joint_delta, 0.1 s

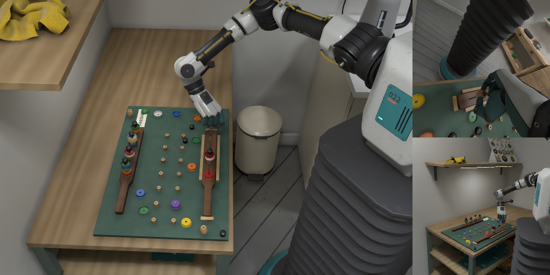R joints -30 85 85 123 -76 -124, 217 -525 90, 1 -1 -100, -25 97 -1, 7, tips 18 31 106, 18 62 108, 7 44 66, -10 41 59, -21 41 53. Torso joints 441. Base. Camera 769 324 1048, -37 -60 -71, -85 53 0

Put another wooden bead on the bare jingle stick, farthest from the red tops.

R546448493437464522497t500501499i500497499m500500500r500500500l500500500
